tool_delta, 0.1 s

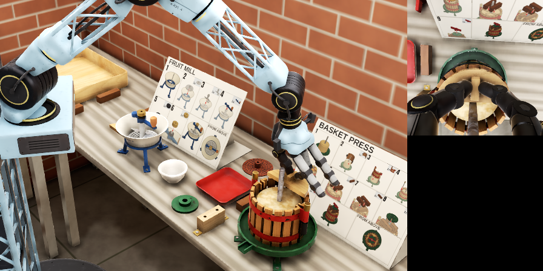R 260 977 1372, 14 98 10, 66 -2 -75, 7, tips 0 -16 175, 30 123 158, 0 15 177, -30 125 157. Base. Camera 1218, 0 53 85, 100 0 0

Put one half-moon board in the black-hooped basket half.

R496499504500499500493t500521490i500503497m500467483r500502498 B500500500
